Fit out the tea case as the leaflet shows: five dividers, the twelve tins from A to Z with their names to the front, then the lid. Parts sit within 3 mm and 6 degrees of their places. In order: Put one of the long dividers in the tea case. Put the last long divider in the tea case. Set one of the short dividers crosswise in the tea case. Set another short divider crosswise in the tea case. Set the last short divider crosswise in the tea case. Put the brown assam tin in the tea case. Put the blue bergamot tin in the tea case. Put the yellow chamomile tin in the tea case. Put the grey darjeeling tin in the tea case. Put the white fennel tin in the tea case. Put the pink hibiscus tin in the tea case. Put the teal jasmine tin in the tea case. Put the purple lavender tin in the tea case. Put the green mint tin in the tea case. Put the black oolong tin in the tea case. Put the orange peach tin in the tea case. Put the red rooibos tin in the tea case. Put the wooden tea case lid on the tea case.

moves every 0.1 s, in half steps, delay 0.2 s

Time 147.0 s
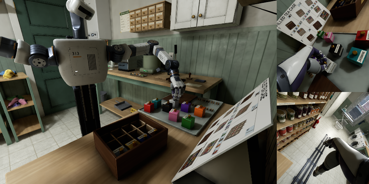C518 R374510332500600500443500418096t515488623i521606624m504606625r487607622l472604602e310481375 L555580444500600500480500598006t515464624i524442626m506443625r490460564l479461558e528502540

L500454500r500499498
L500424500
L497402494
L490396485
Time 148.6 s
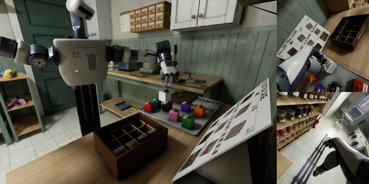C518 R374509332500600500443500418096t515488623i521606624m504606625r487607622l472604602e310481375 L529553403500600500482500598005t515464625i524443625m506444625r490458559l479459554e543528501

L438502405499502499500
L440506407
L441512411
L446518418500502500500e475512410
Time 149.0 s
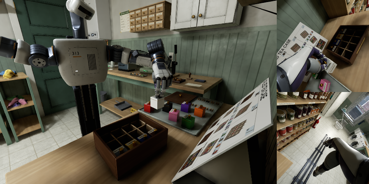C518 R374510332500600500443500418096t515488623i521606624m504606625r487607622l472604602e310481375 L516553384500600500483500599005t515464625i524443625m506444625r490458559l479459554e541535477

L459522436e480508437
L472518457
L485512478
L494504492
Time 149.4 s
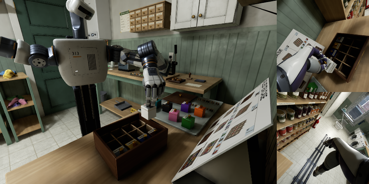C518 R373510332500600500443500418096t515488623i521606624m504606625r487607622l472604602e310481375 L506557368500600501484499599005t515464625i524443625m506444625r490458559l479459554e536537462

hold
Lt502493498m500501500
hold
hold
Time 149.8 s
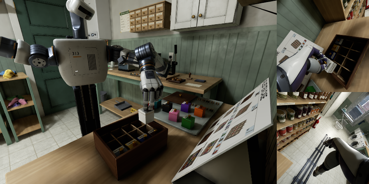C518 R374509332500600500443500418096t515488623i521606624m504606625r487607622l472604602e310481375 L505558366500600500484499599005t515464625i524443625m506444625r490458559l479459554e536537461

hold
hold
L500506500500498503500
L499514501500494503500
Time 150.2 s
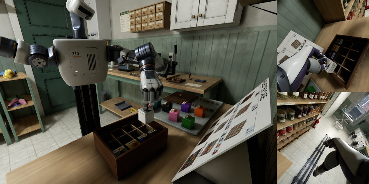C518 R374510332500600500443500418096t515488623i521606624m504606625r487607622l472604602e310481375 L505558366500600500484500599005t515463625i525443625m506444625r490458559l479459554e536537461

L500530503502492504500
L500542503503494503500
L501556501501496501500
L500562500
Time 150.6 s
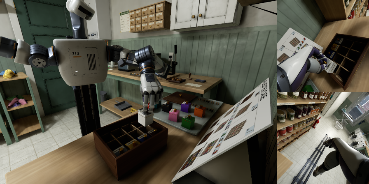C518 R374510332500600500443500418096t515488623i521606624m504606625r487607622l472604602e310481375 L505563367497600501480498598005t515463625i525443625m506444625r490458559l479459554e536540462

L499560501
L500550500500500500500
L500536500
L500524500
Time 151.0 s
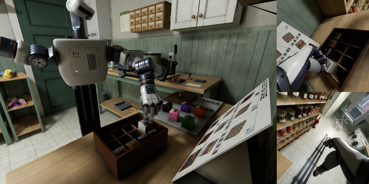C518 R374510332500600500443500418096t515488623i521606624m504606625r487607622l472604602e310481375 L505575367497600501479498598005t515463625i525443625m506444625r490458559l479459554e534545465

hold
hold
L500500500
hold
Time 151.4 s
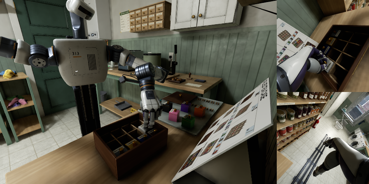C518 R374510332500600500443500418096t515488623i521606624m504606625r487607622l472604602e310481375 L505578367497600501480498598005t515463625i525443625m506444625r490458559l479459554e534546465

hold
Lt501497499i499503499
L500498500t500499500i500500501m500500501
L500496500t500502500i500498500m500498500
L500492500t500503500i500497500m500496500
L500472500
L504452504
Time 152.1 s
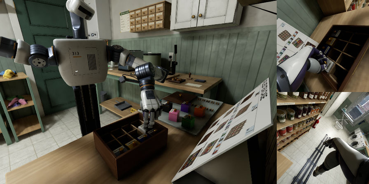C518 R374510332500600500443500418096t515488623i521606624m504606625r487607622l472604602e310481375 L505578367497600501480498598008t515465625i525441626m506442625r490458559l479459554e534546465

L517442517500496500500r500500502l500501502
L533448532500494500500t500503500i499498500m500498500l500501504
L556466554500490500500l500501504
L574486570500488497500m500498500r500500502l500501503e529476586
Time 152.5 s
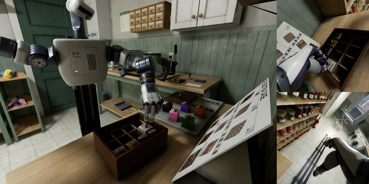C518 R373510332500600500443500418096t515488623i521606624m504606625r487607622l472604602e310481375 L507569369497600501478498598012t515467625i525439626m506440625r490458560l479460555e536542467

L585500581500484497500e526474600
L588502584499484499500r499500502l500500501
L588504584500484500500r499500502
L588510584501484499500
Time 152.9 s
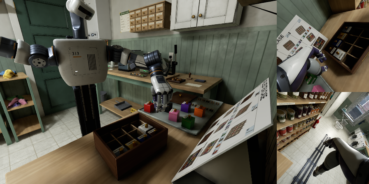C518 R374510332500600500443500418096t515488623i521606624m504606625r487607622l472604602e310481375 L522566383498600500469499595017t515469625i524438626m506437625r490458563l478461559e541537485

L581524577501486499500l501500501
L572538569500488497500r500501501
L554540551499490499500
L535530533
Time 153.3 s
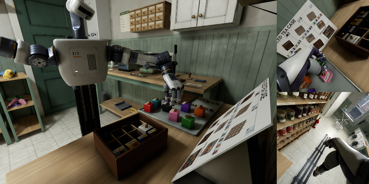C518 R374509332500600500443500418096t515488623i521606624m504606625r487607622l472604602e310481375 L539569399499600500459499591017t515469625i524438626m506437625r490458564l479461560e542532505

L516516515500496500500r500501501
hold
hold
hold
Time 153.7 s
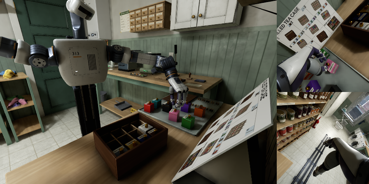C518 R374509332500600500443500418096t515488623i521606624m504606625r487607622l472604602e310481375 L546574405500600500456500590017t515469625i524438626m506437625r490460566l479461560e541530511

hold
L500506497
L500512497
L499522499
L500528500t500494500i500507500m500505500
